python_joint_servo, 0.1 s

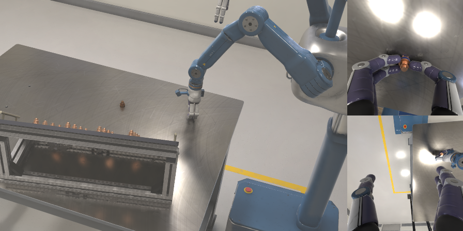R joints 163 -16 79 16 -83 -86, 533 -110 383, 0 0 -100, 1 100 0, 126, tips 0 -75 146, 12 74 147, -12 74 147. L joints 127 -9 96 11 -29 112, 553 173 7, 1 0 -100, 40 -91 0, 15, tips 0 16 129, 12 -16 131, -12 -16 131. Torso joints 741. Camera 235 1811 1220, 19 -78 -59, -95 -30 10
right.servo_j([2.852, -0.284, 1.380, 0.272, -1.447, -1.509])
right.gripper.move(0.126)
right.move_thumb(0.000, -0.075, 0.146)
right.move_index(0.012, 0.074, 0.147)
right.move_middle(-0.012, 0.074, 0.147)
left.servo_j([2.211, -0.164, 1.676, 0.194, -0.511, 1.950])
left.gripper.move(0.015)
left.move_thumb(0.000, 0.016, 0.129)
left.move_index(0.012, -0.016, 0.131)
left.move_middle(-0.012, -0.016, 0.131)
torso.move(0.741)

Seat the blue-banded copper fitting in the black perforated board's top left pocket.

right.servo_j([2.856, -0.284, 1.383, 0.273, -1.447, -1.510])
left.servo_j([2.254, -0.162, 1.693, 0.193, -0.538, 1.950])
left.gripper.move(0.001)
left.move_thumb(0.000, 0.000, 0.118)
left.move_index(0.012, -0.001, 0.123)
left.move_middle(-0.012, -0.001, 0.123)
